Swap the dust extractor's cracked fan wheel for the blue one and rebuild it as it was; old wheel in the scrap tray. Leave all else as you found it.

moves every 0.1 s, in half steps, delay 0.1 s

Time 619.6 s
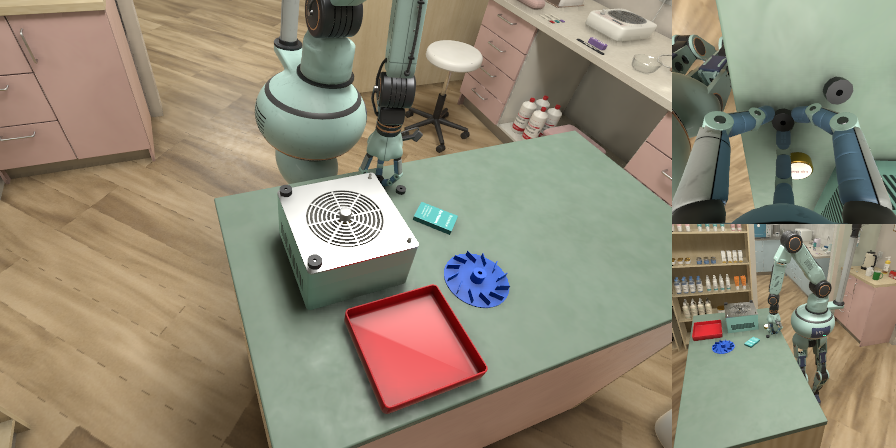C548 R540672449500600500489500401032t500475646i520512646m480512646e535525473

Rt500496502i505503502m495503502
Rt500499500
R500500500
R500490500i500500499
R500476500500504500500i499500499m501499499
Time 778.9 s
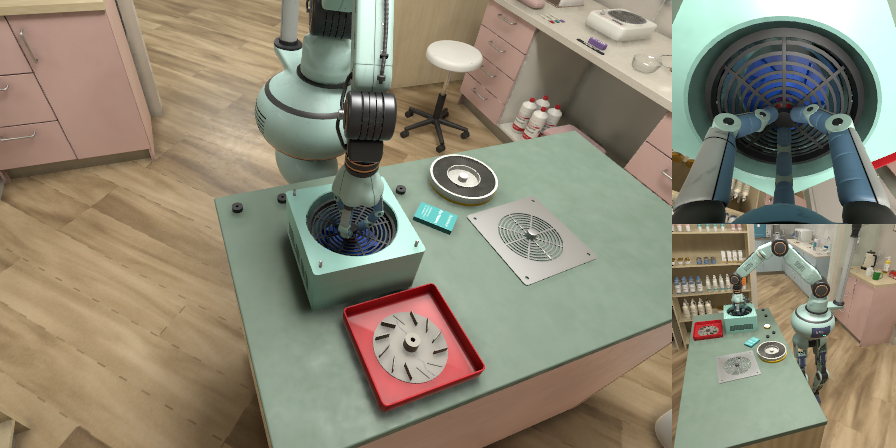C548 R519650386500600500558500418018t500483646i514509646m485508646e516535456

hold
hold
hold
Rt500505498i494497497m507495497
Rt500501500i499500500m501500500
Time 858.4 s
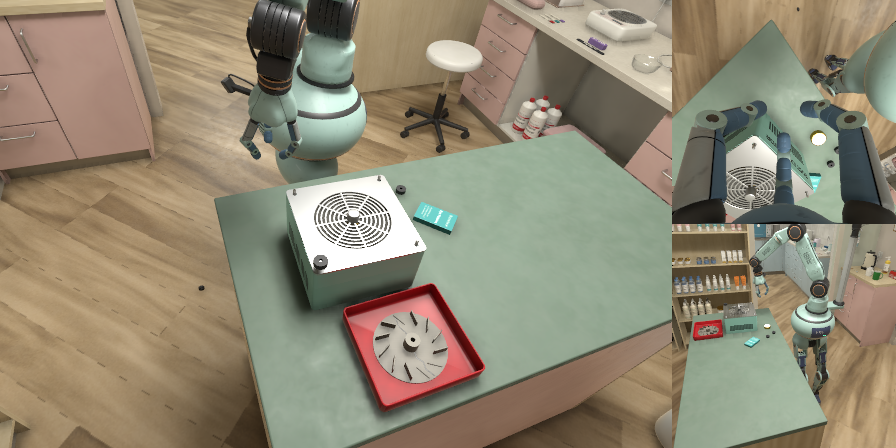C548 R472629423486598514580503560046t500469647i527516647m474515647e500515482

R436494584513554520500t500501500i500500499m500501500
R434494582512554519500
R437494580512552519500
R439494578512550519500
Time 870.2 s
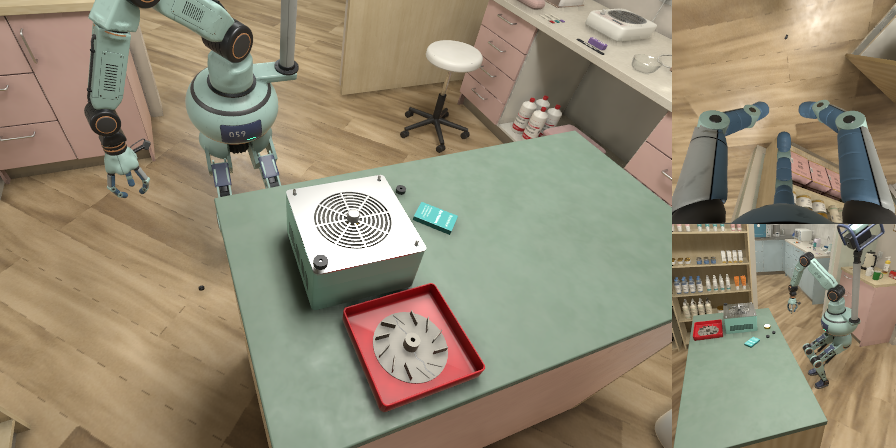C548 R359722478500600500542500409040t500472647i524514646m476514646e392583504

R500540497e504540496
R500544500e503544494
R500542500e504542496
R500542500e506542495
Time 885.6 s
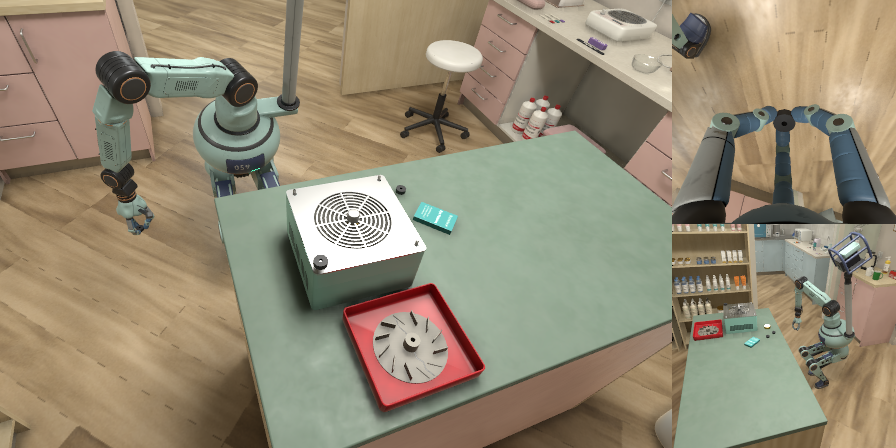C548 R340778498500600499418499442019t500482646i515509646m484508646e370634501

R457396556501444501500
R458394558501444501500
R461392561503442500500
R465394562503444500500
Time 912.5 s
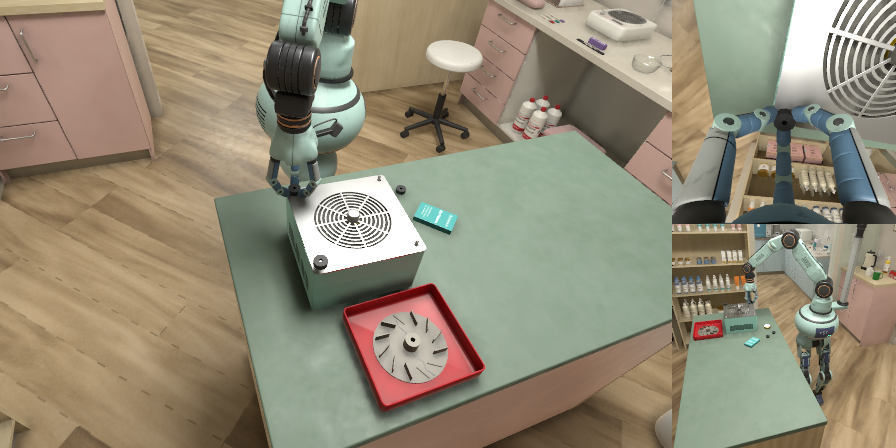C548 R489640401500600500479499402019t500483647i515509646m485508646e502527471

R501500499499622499500t500512494i484490491
R501500499499618499500
R501498499500620500500
R501500499500622500500
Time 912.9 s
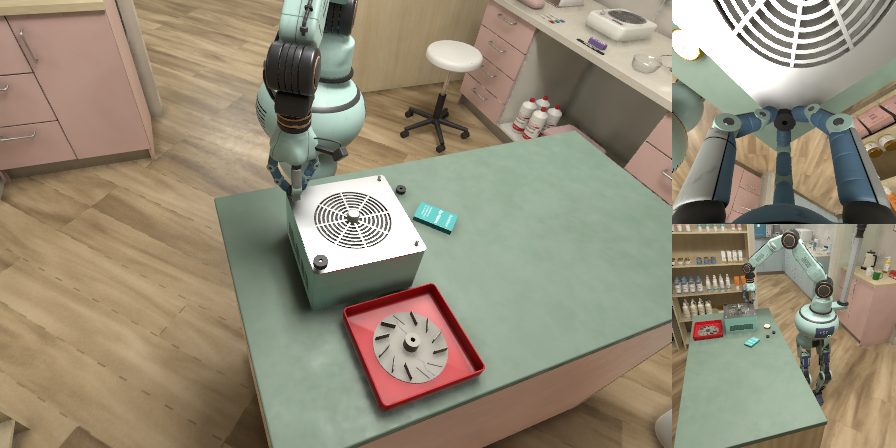C548 R489640401500600500410500456019t500483646i516509646m485509646e502527471

R500500500500618500500
R500498500500618500500
R500500500499622501500
R500500500499622501500
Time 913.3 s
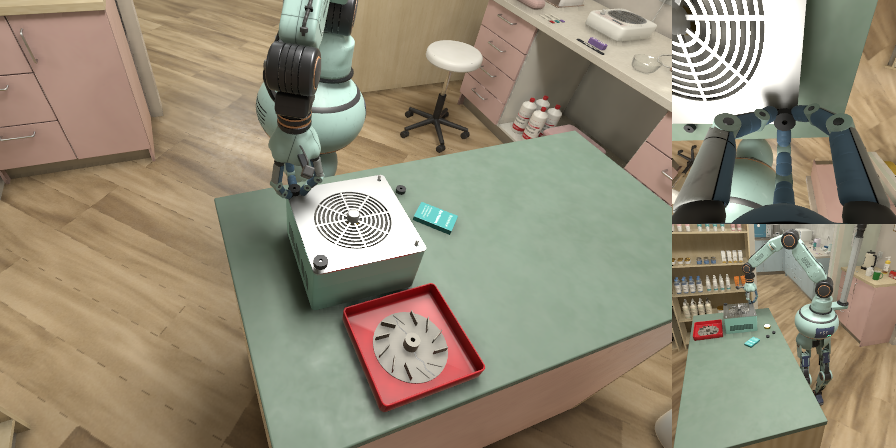C548 R489640401500600500409500542019t500483646i516509646m485509646e502527471

R500498500499620499500t500509496i487493493m512493494
R500498500499618499500t500503499i495498498m504498498
R500500500500606500500t500499500i501501500m499501500
R500500500501520501500t500497500i503502500m497502500
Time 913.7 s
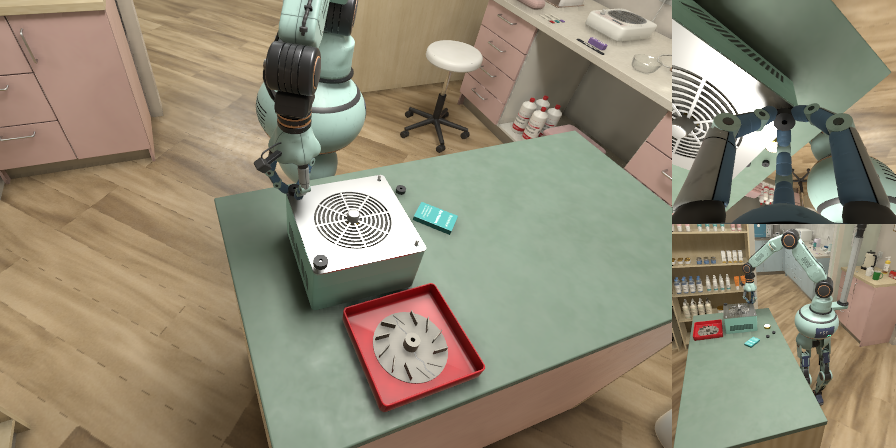C548 R489640401500600499475501597020t500482647i516509646m485509647e502527471

R500500500501432501500t500495500i504503500m496502500
R500500500500390500500t500494500i505503500m495503500
R500500500500380500500t500496500i503502500
R499500501500378500500
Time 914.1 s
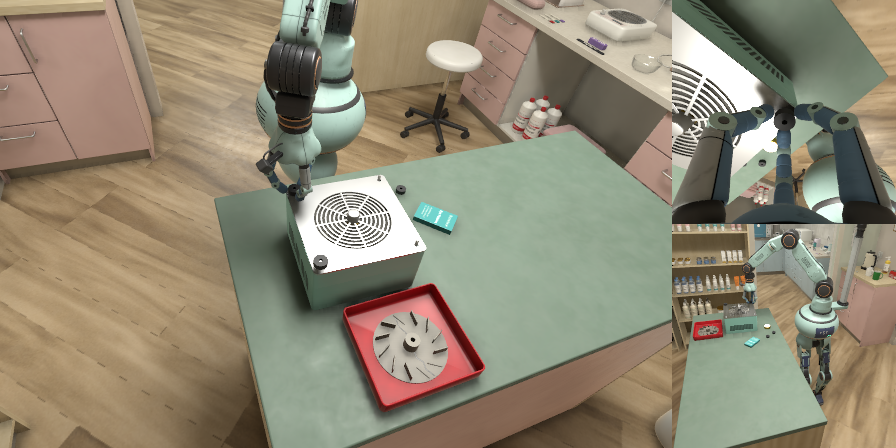C548 R489640401500600500425500567032t500476647i521512647m480512647e502527471

R500500500500380500500
R500500500500378500500
R500500500500380500500
R500500500500378500500
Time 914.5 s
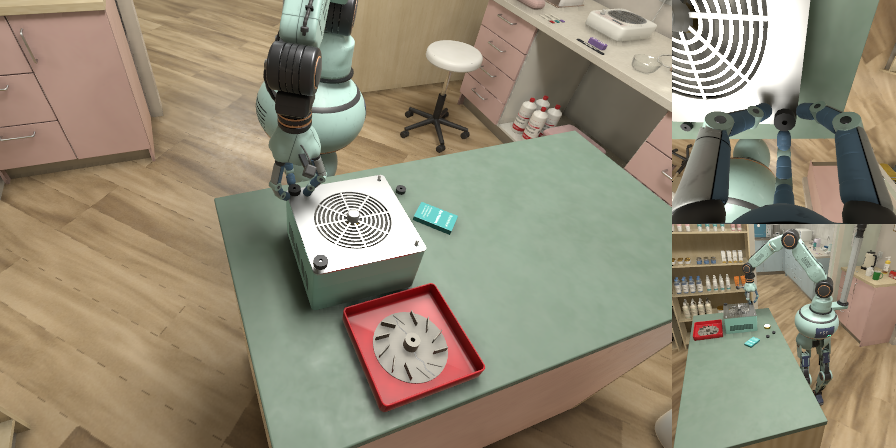C548 R489640401500600500401500483034t500476647i521513647m478512647e502527471

R500500500500382500500
R500500500501382501500
R500500500501378501500
R500500500500378500500
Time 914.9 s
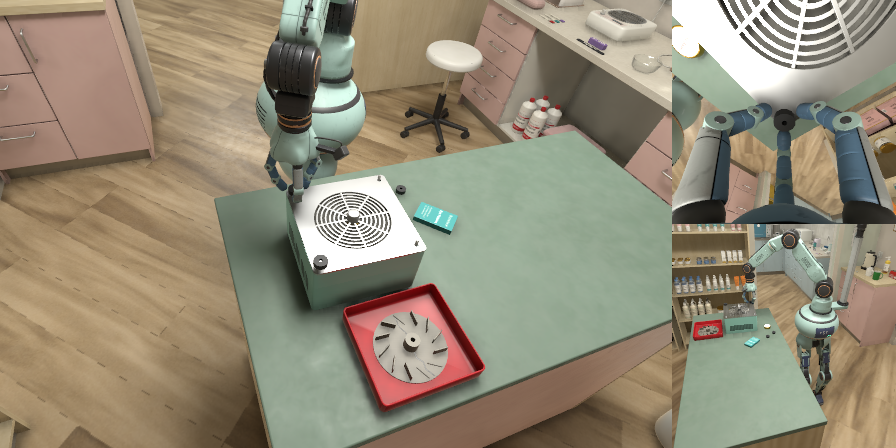C548 R489640401500600500442499418034t500476647i521513647m478512647e502527471

R500500500501380499500
R500500500501380501500
R500500500500382500500
R500500500500378500500
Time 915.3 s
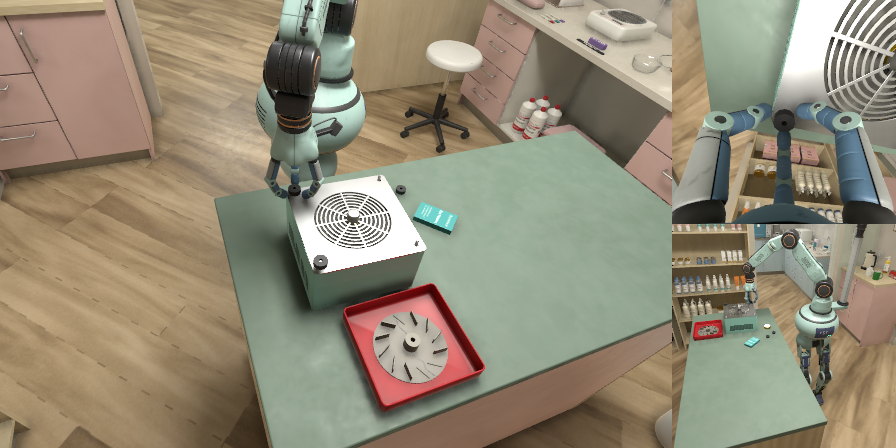C548 R489640401500600500527500404034t500476647i521513647m478512647e502527471

R500500500500380500500
R500500500500380500500
R500500500500378500500
R500500500501380501500
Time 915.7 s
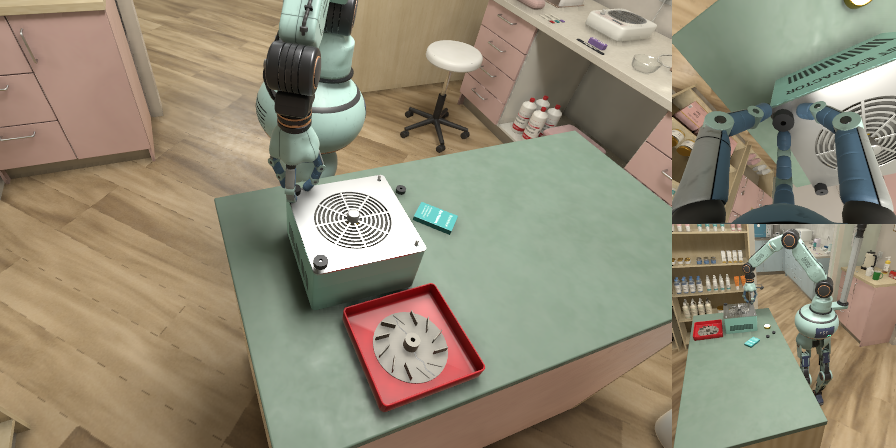C548 R489640401500600500596499472034t500476647i521513647m478512647e502527471

R500500500501380501500
R500500500500378500500
R500500500500380500500t500506500i496497500m505497500
R500500500500380500500
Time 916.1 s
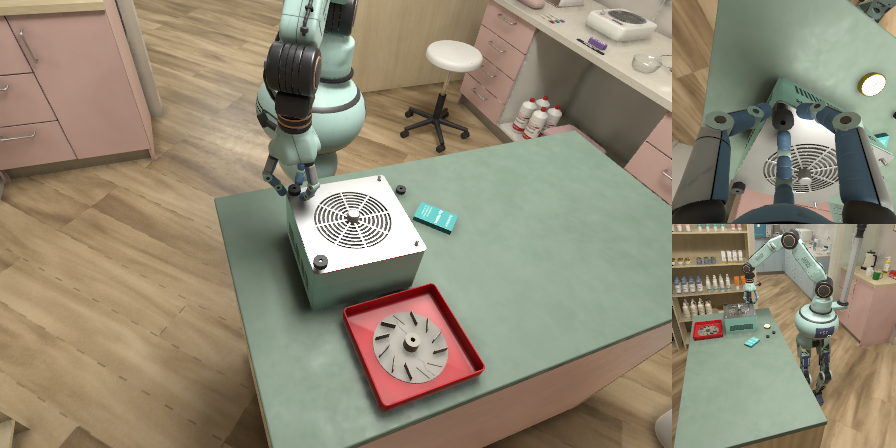C548 R489640401500600500588500548033t500476647i521513647m478512647e502527471

R500500500500388500500t500506500
R500500500500432500500t500501500i496498500m505497500
R500500500500474500500i496498500m505497500
Ri496498500m501500499
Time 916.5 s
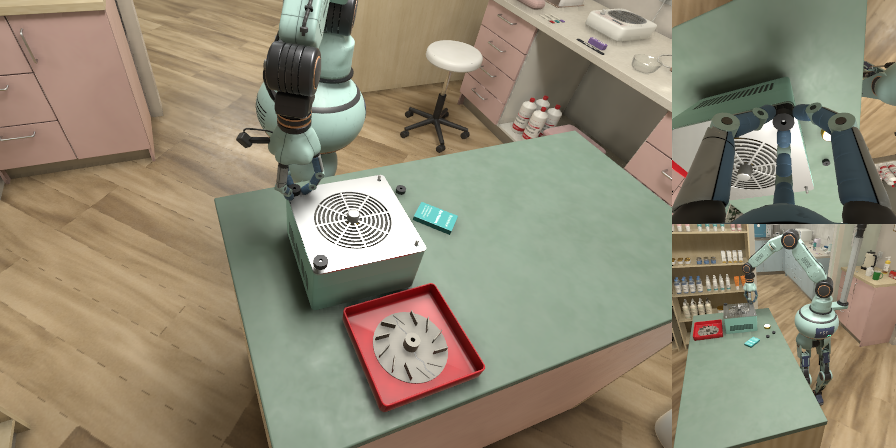C548 R489640401500600500541500591023t500480647i517510647m483509647e502527471

Rt500504498i497498498m504498498
R500500500500510500500t500510496i491495495m510495495
R500500500500550500500t500512495i489493493m513493493
R500500500500594500500i489494494
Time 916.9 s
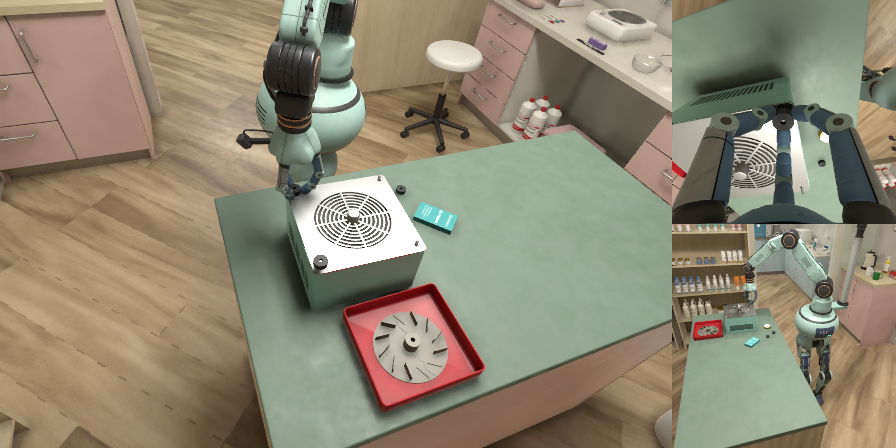C548 R489640401500600500547500588020t500481647i516509646m485509647e502527471

R500500500500616500500i488494494m512491493
R500498500500622500500t500512495i487493493m513490493
R500498500500620500500t500513494i485492492m515489491
R500498500500620500500t500514494
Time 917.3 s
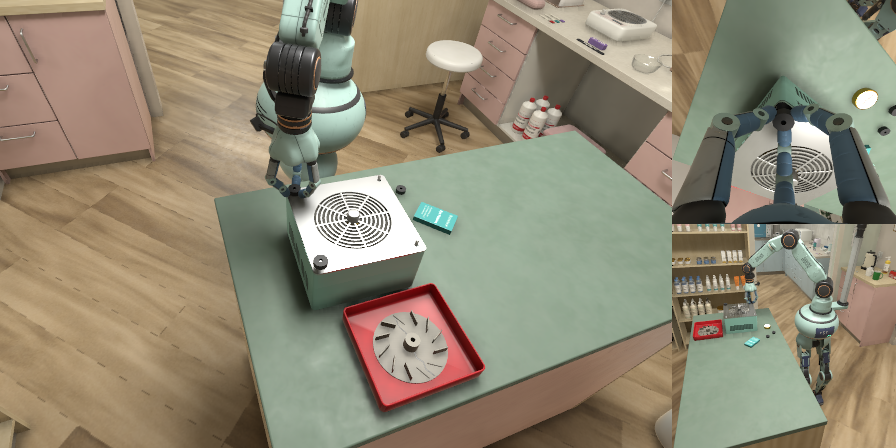C548 R489640401500600500597500523019t500482647i515509646m485509646e502527471

R499498501500620500500
R499498501500622500500i485491492
R501498501500622500500
R501498501500620500500
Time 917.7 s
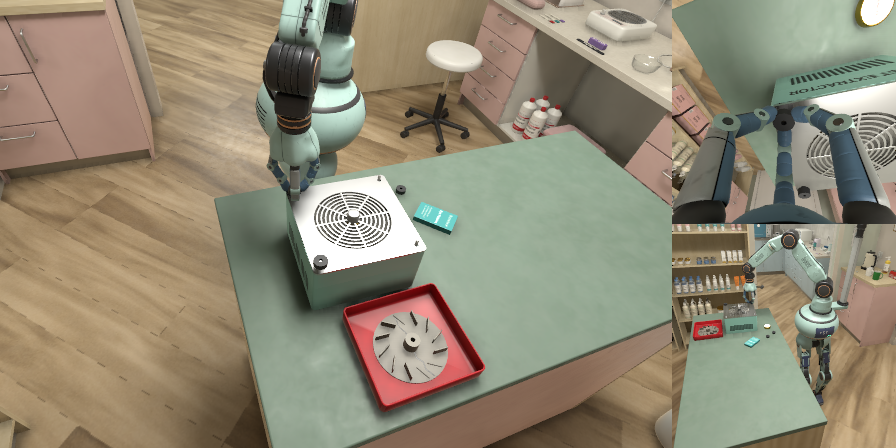C548 R489640401500600500578500438019t500482647i515509646m485509646e502527471

R501498501500618500500
R501500501500622500500
R501500501500622500500
R501498501500620500500
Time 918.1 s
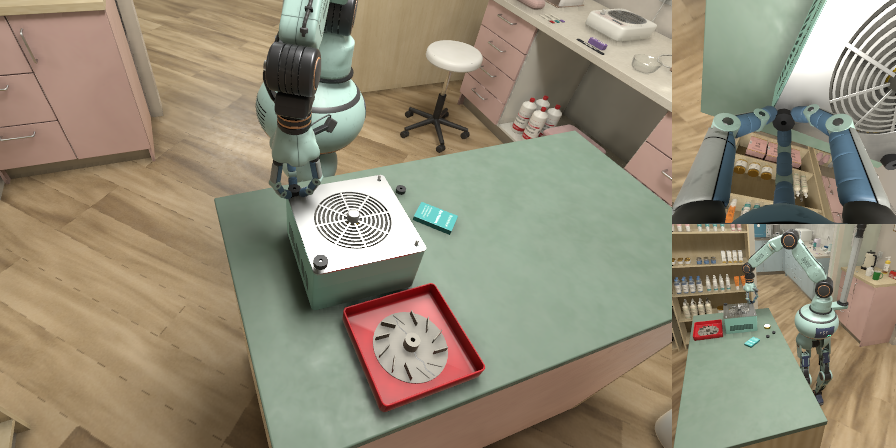C548 R489640401500600500502500400019t500482647i515509646m485509646e502527471

R501498501500622500500
R501500501499620499500
R501500501499620499500i485490491m515487490
R501498501500622500500
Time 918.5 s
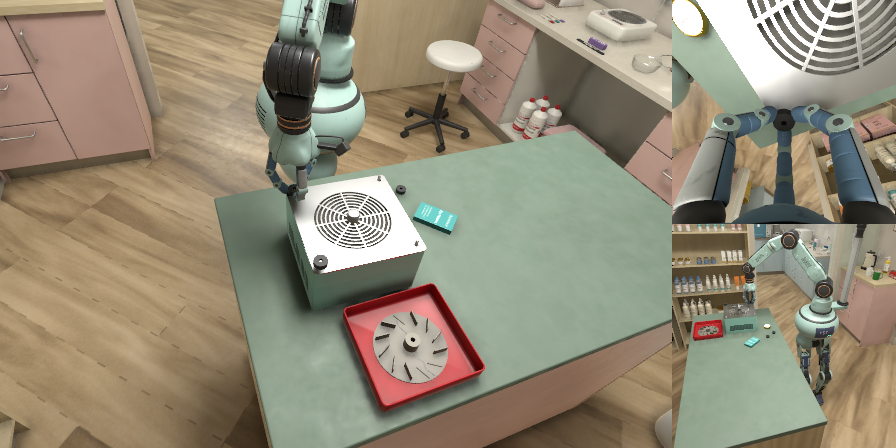C548 R489640401500600500423500437019t500483647i515509646m485509646e502527471

R501498501500620500500
R501500501500620500500
R501498501500620500500
R503498500500620500500
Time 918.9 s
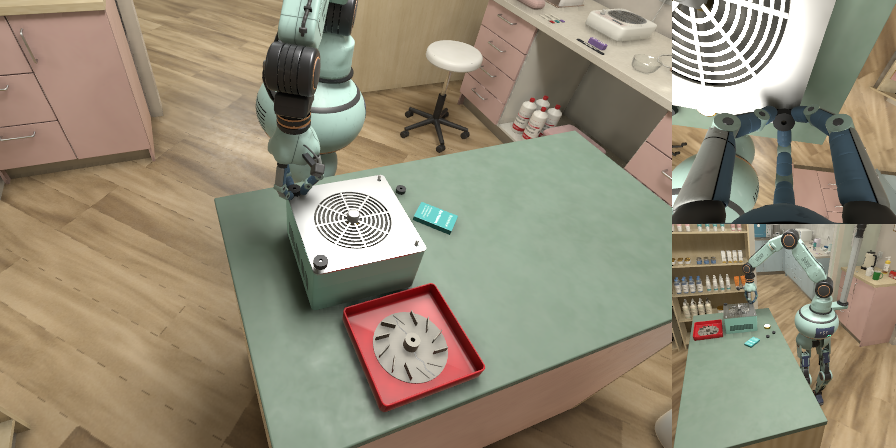C548 R489640401500600500402500520019t500482647i515509646m485509646e502527471

R503500500500622500500
R501498501500620500500t500510496i489493494m511490494
R500498500500620500500t500503498i496497498m504497498
R501500499500604500500t500499500i501501500m499501500
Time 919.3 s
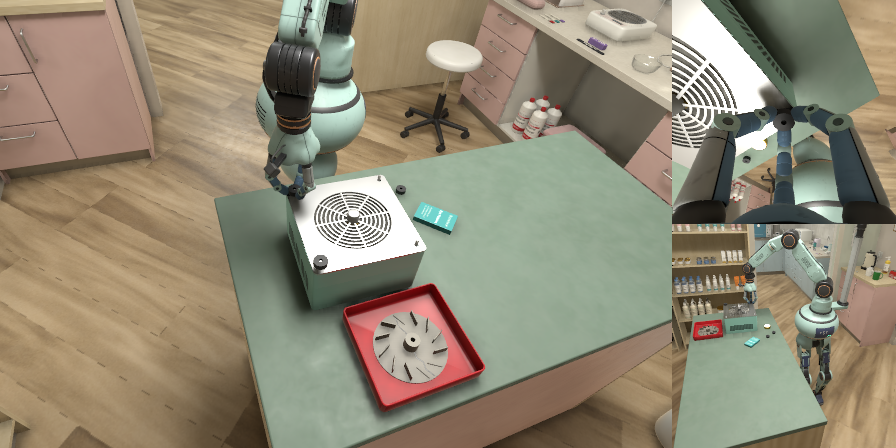C548 R489640401500600500456500590019t500482647i515509646m485509646e502527471

R501500499500524500500t500497500i503502500m497502500
R500500500500438500500t500495500i504503500m496502500
R500500500500396500500t500494500i505503500m494502500
R500500500500390500500t500496500m496502500
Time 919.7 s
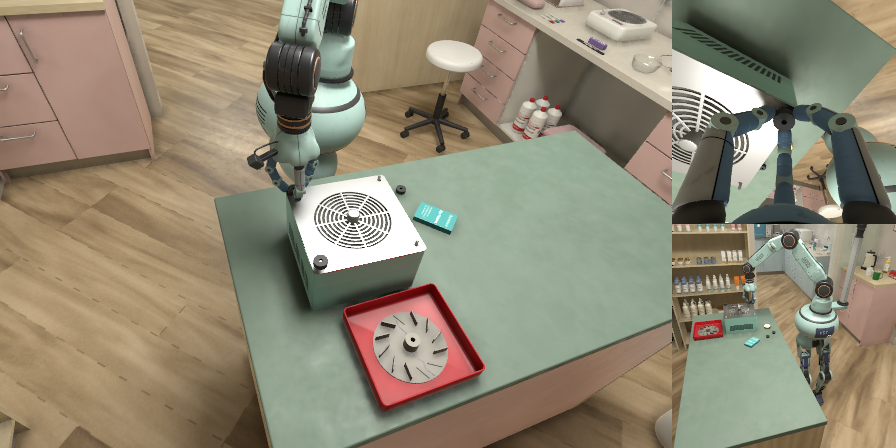C548 R489640401500600500454500589027t500478647i519511646m482511647e502527471

R500500500500390500500i502501500
R500500500500388500500m499500500
R500500500500386500500i500499500
R500500500500388500500
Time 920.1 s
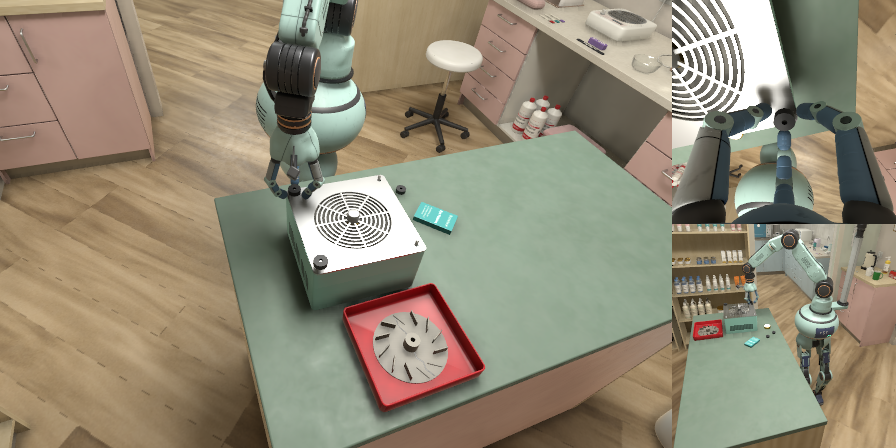C548 R489640401500600500403500526034t500475647i521513646m479512647e502527471

R500500500500388500500
R500500500500390500500
R500500500500386500500
R500500500500386500500
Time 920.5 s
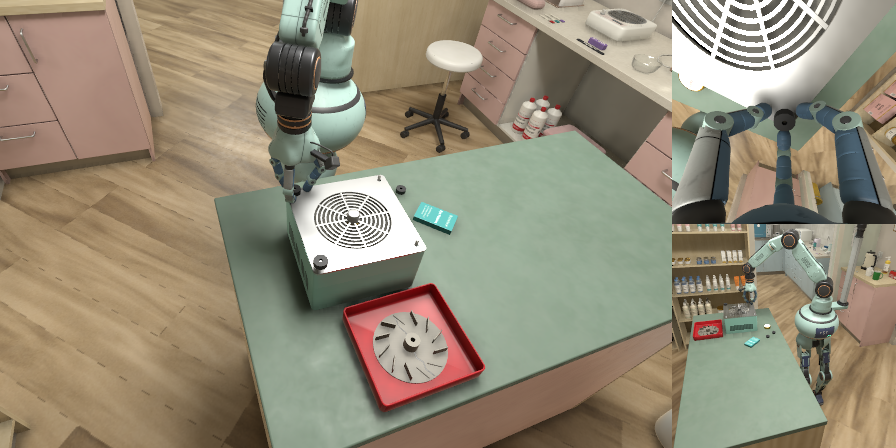C548 R489640401500600500416500445033t500475647i522512647m479512647e502527471

R500500500500390500500
R500500500500390500500
R500500500500390500500
R500500500500388500500
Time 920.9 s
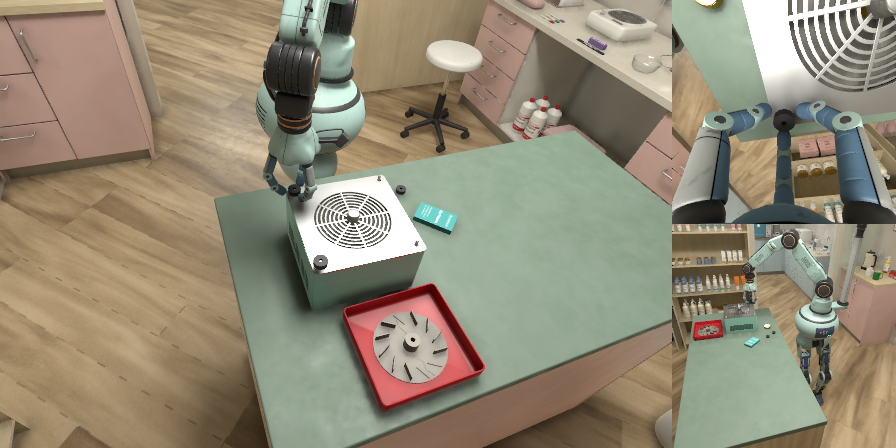C548 R489640401500600500485500401033t500475647i522512647m479512647e502527471

R500500500501390501500
R500500500501388501500t500506500i496498500m505497500
R500500500500388500500
R500500500500396500500t500506500i496498500
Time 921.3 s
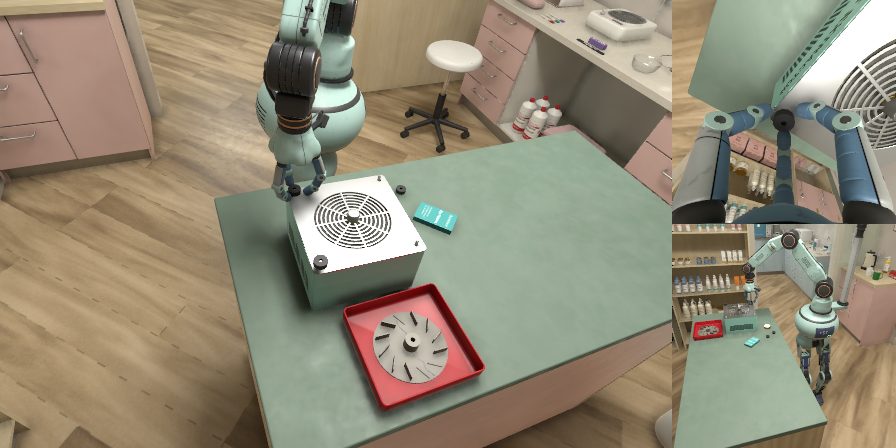C548 R489640401500600500563500423029t500478647i520511647m480511647e502527471

R500500500500436500500t500506500i496498500m505497500
R500500500500476500500t500506500i496498500m501500500
Rt500501499i496498500
Rt500505497i496498498m506497497
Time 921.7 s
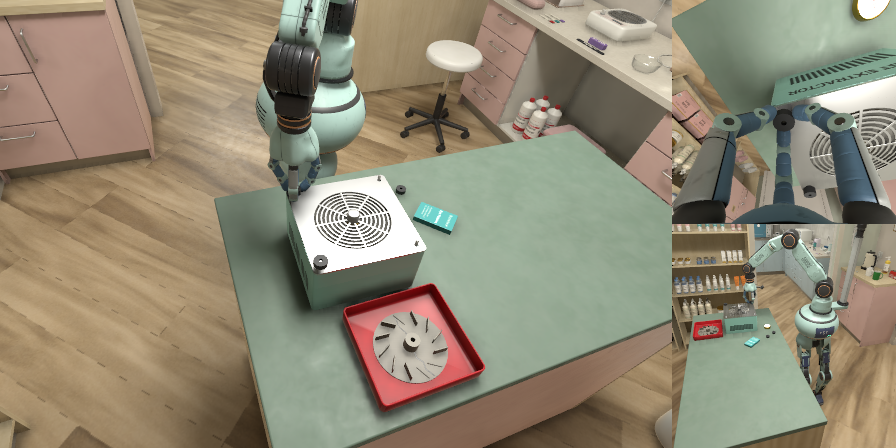C548 R489640401500600500588500453022t500482648i517510647m482510648e502527471

R501500499500508500500t500509495i490494494m513493493
R501500499500546500500t500511495i489493493m515492493
R500500500500588500500m513492493
R500500500500608500500m511492494
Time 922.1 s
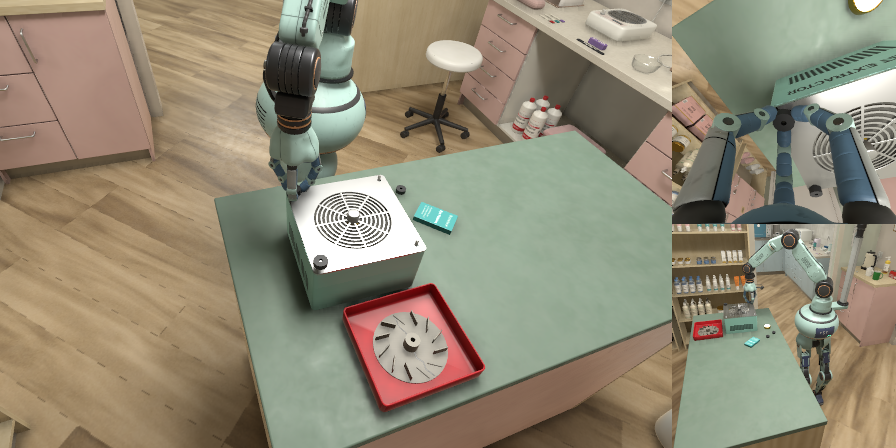C548 R489640401500600500575500434020t500482647i516508646m485510646e502527471

R501498501500614500500t500512495i487494494m512490493
R501498501500612500500t500513494i486493493m514489492
R500500500500610500500t500514494i484492492m516488491
R500498500499612499500
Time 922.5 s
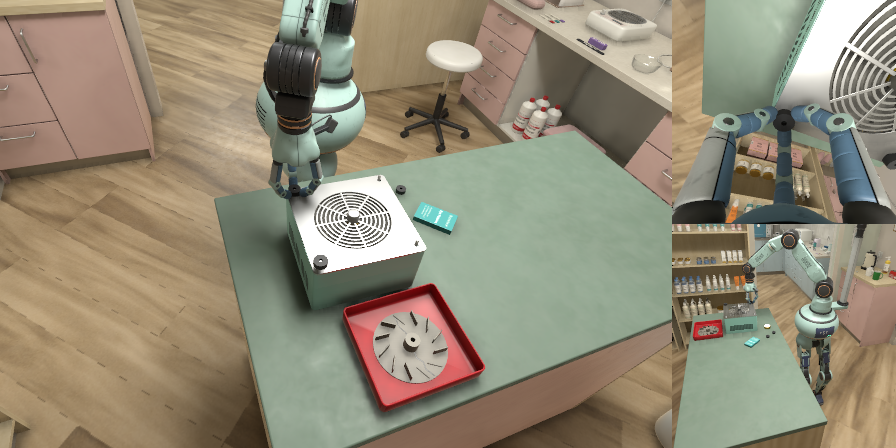C548 R489640401500600500501500400019t500483647i516509646m485510646e502527471

R500498500499614499500
R500500500500614500500t500514493
R500500500500612500500
R501498501500612500500
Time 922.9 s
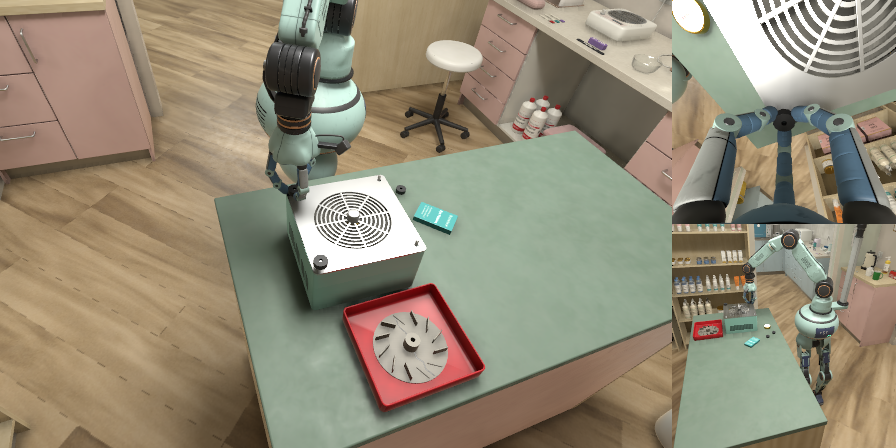C548 R489640401500600500426500432019t500483647i515509646m485510647e502527471

R500498500500612500500
R500500500500610500500
R500498500499612501500i484490491m515487491
R501498501500612500500
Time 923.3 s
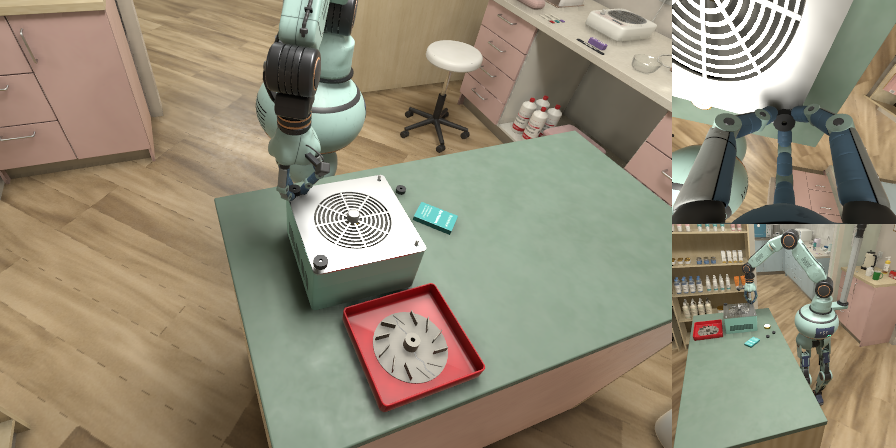C548 R489640401500600500402500520019t500483647i516509646m485510647e502527471

R501500501500612500500
R500500500500612500500
R501498501500610500500
R501498501500610500500i484492491m514486491
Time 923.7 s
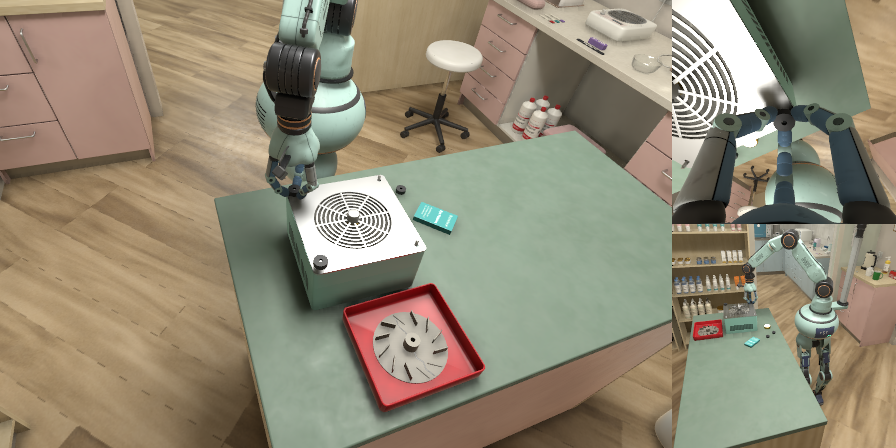C548 R489640401500600500440500580019t500483647i516509646m485510647e502527471

R500500500499606501500
R500498500499566501500
R500498500500524500500i482494491m512485491
hold
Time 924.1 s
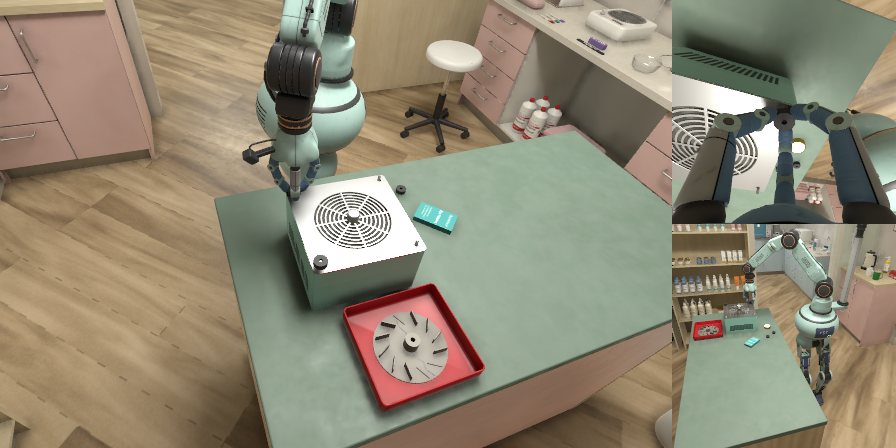C548 R489640401500600500496500600019t500483647i517507646m486510646e502527471

Ri481495491m511484491
Rt500511495i486496493m509487493
Rt500504498i495499498m503496498
Rt500499500i501500500m499501500
Rt500497500i503502500m497502500
Rt500495500i504503500m495502500
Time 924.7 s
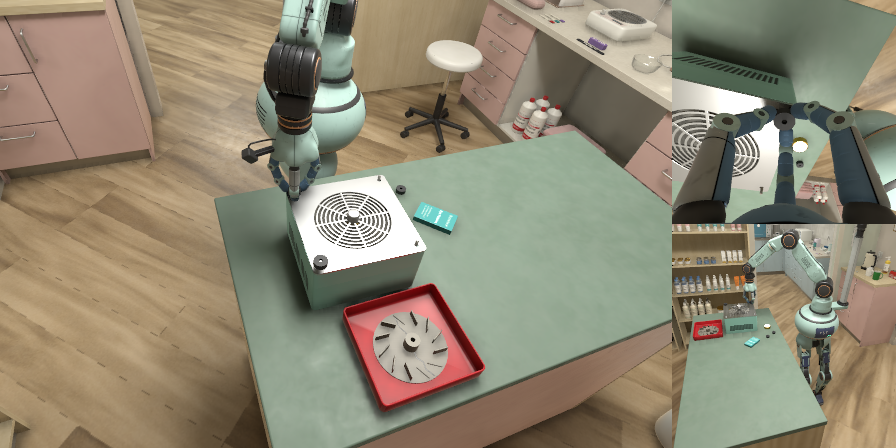C548 R489640401500600500496500600024t500481647i519507647m485512647e502527471

Rt500493500i505505500m493502500
Ri503504500m494501500
Rt500497500i501503500m496500500
R500498500
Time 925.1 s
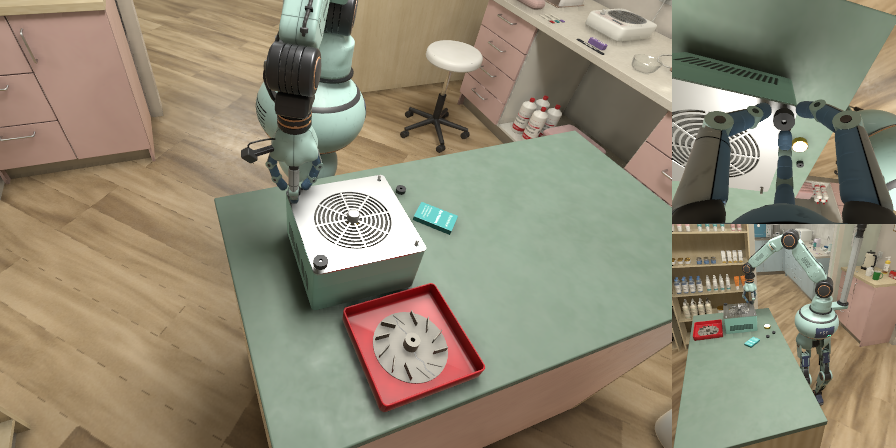C548 R489640401500600500496500600035t500474647i523512646m478513647e502527471

R500488500i499501500
R503478503500496500500
R511468512500480500500
R525464524500456500500
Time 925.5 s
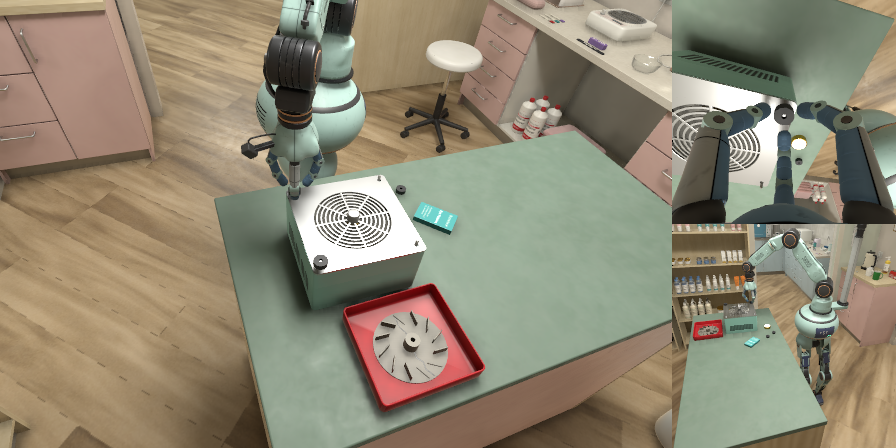C548 R490635402500600500490500600035t500474647i522513646m478513647e503525474

R548472546500426500500
R568484565500404500500
R578492575500394500500
R580496575503390500500
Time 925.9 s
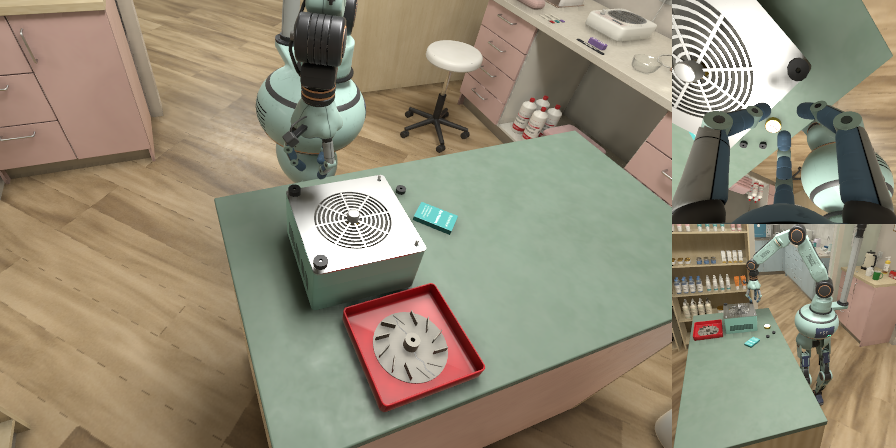C548 R503631414500600499431501573035t500474647i522513646m478513647e509517485

R579498574503390500500
R578502573501392499500
R579508577501390499500
R578516575501392499500
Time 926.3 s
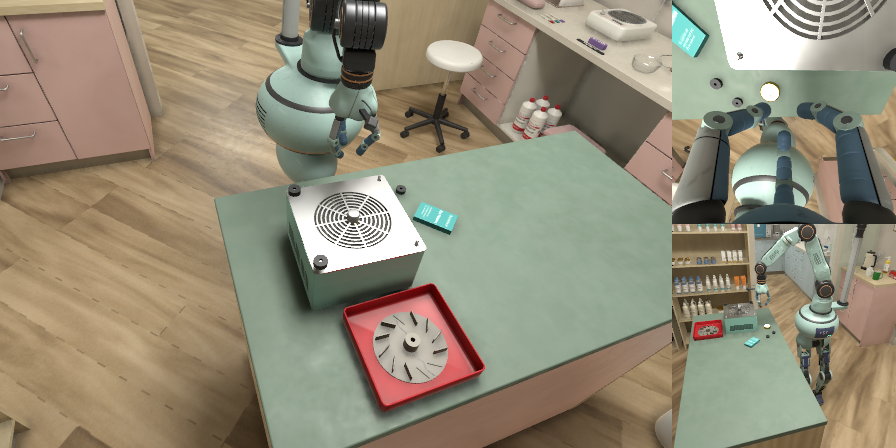C548 R520632430499600499400499499035t500474647i522513646m478513647e516512497

R575530570501392499500
R571544565501390499500
R559564555501392499500
R549582544501392499500
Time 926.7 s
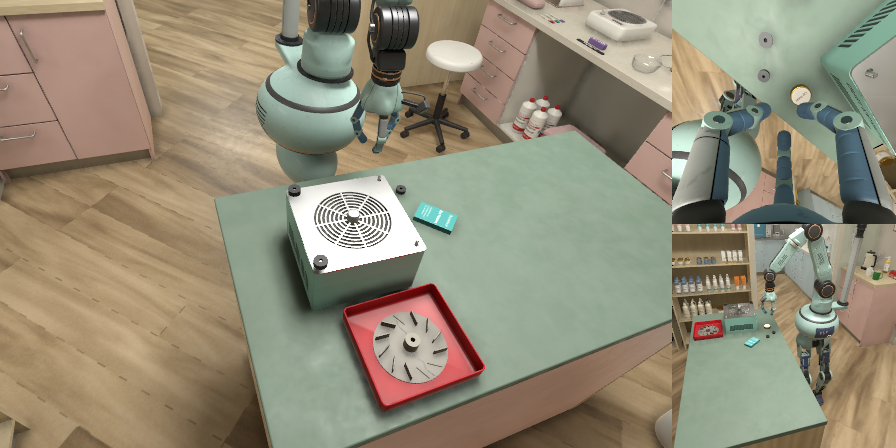C548 R535641445500600500432499427035t500474647i522513646m478513647e523512500

R534592528501392499500
R519594518500396500500
R508580509500422500500
R501558501500452500500
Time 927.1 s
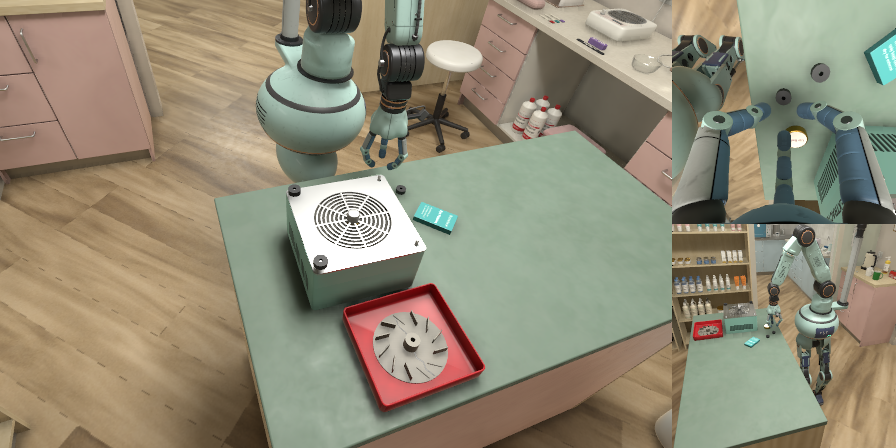C548 R540660449499600500498500400035t500474647i522513646m478513647e531520488

R500532500500476497500
hold
hold
hold
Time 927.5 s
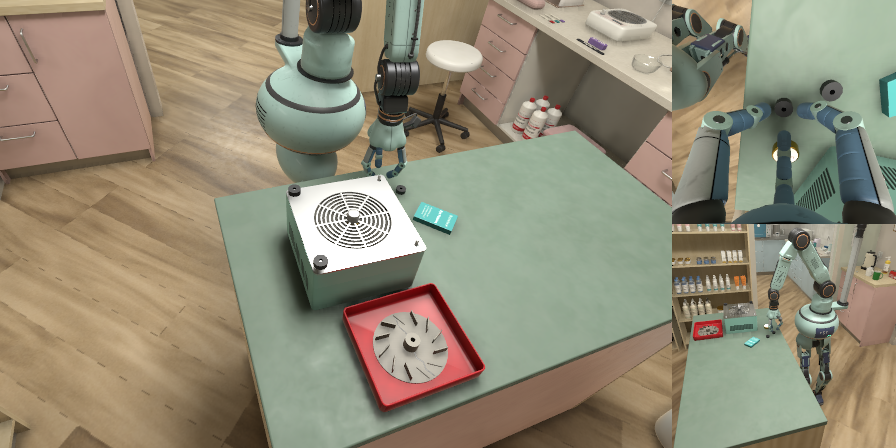C548 R540664449500600500508500400035t500474647i522513646m478513647e532522484

hold
R500516500
R503532500
R503534500
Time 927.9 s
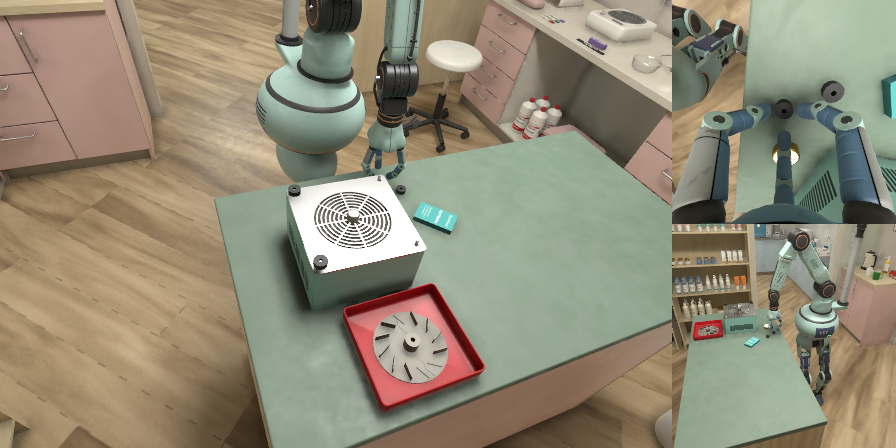C548 R540668449500600500508500400035t500474647i522513646m478513647e533524481

R500526500
R500516500
R500506500
hold
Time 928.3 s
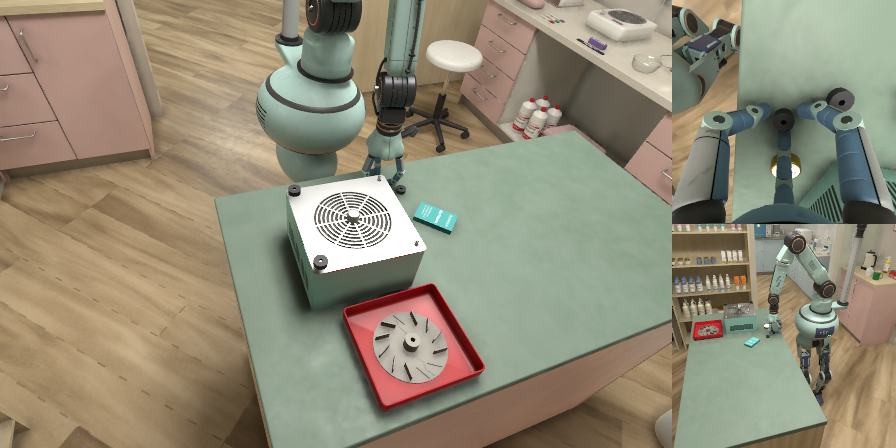C548 R540672449500600500508500400035t500474647i522513646m478513647e534527478

Rt500506500i496498500m504497500
hold
Rt500506500i496498500m504497500
Rt500506500i496497500m505497500
Rt500506500i496497500m505498500
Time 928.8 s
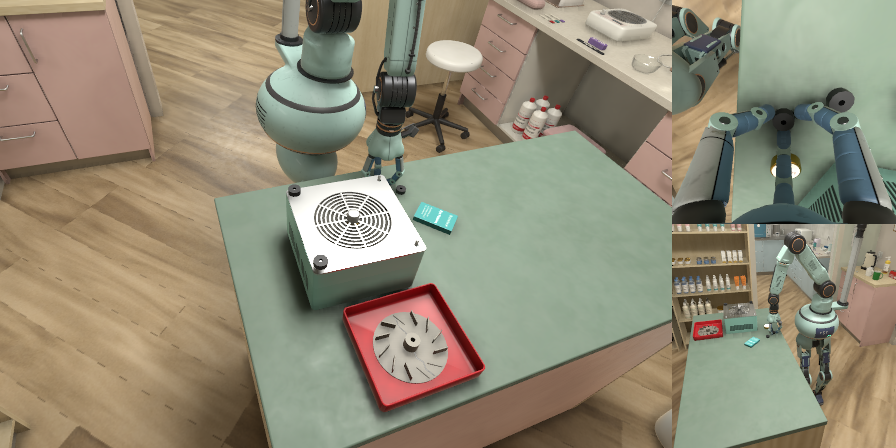C548 R540672449500600500508500400025t500480647i518511647m482510647e534527479

Rt500506500i496497500m505498500
Rt500504498i496498498m504498498
Rt500508495i490494494m510493494
Rt500512493i484491490m515490490
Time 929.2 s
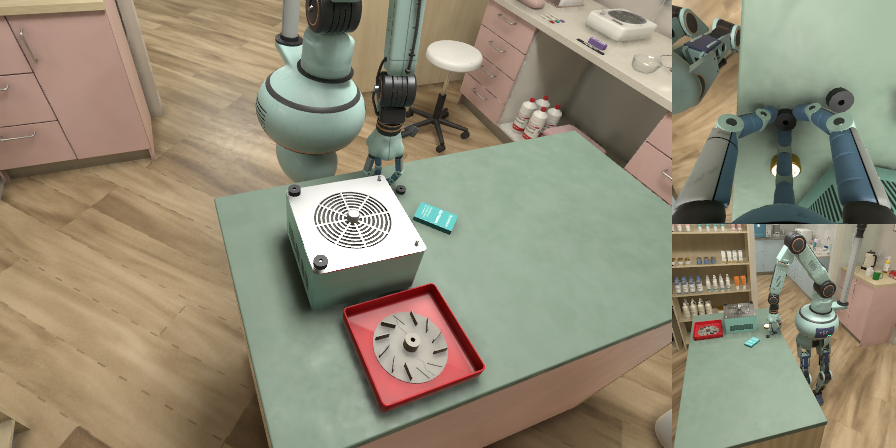C548 R540671449500600500508500400021t500483648i517510647m484510647e534527479

Rt500513493i483490490m516489490
Rm515491491
hold
Ri484491491
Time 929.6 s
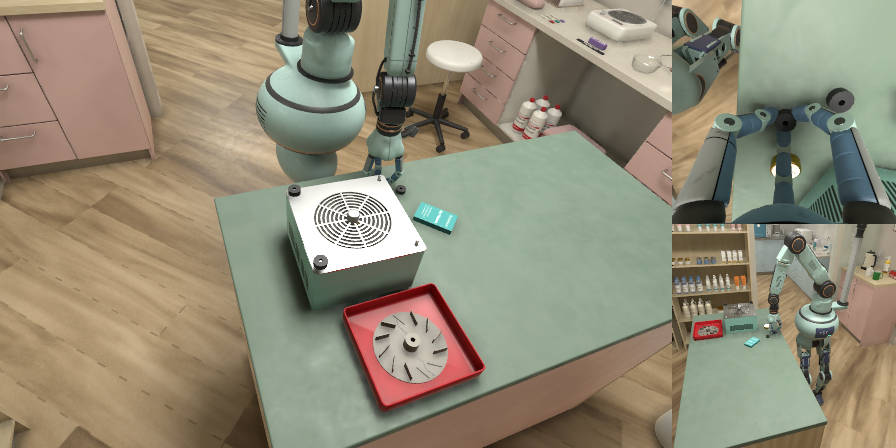C548 R540672449500600500508500400019t500484646i516509646m485509646e534527479

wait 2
R500488500
R500474500500494500500
R500458500501466501500
R499442499500436503500
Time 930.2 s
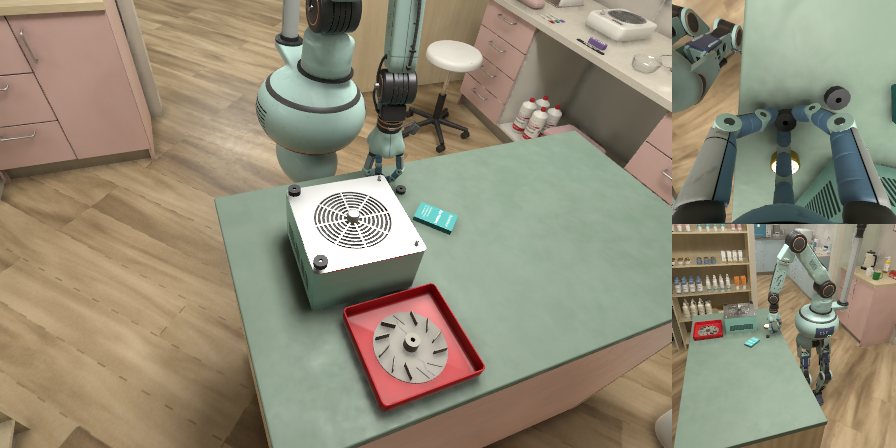C548 R540666449500600500519500402019t500484646i516509646m485509646e532523483

R499426496499414501500
R497414494500400500500
R496410490501396501500
R496410484501394501500
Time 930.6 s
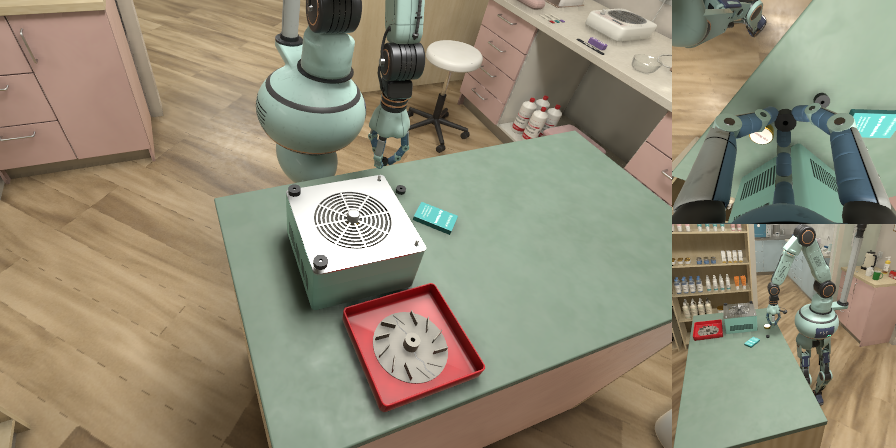C548 R540651448500600499572500430019t500484646i516509646m485509646e526514496

R497408476501392501500
R494412467501392501500
R492424453501392501500
R488440437500394500500
